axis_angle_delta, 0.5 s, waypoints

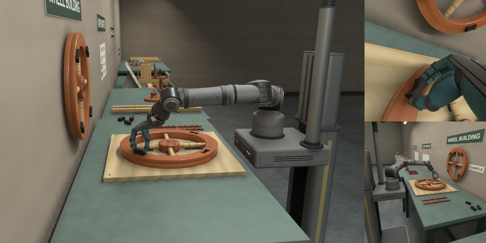R 606 200 68, 8 6 -100, 75 -67 2, 34, tips 13 14 104, 18 61 105, 3 61 106. Base. Camera 610 1320 463, -13 -96 -26, -99 13 1

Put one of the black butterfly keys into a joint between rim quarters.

position: 0.3 0.3 -0.6; rotation: -0.73 0.69 -0.02 5.1; gripper: 1.9; thumb: 0.1 2.7 -0.7; index: 0.0 -1.7 -0.5; middle: 0.0 -1.0 -0.3
base: 0.0 0.0 0.0
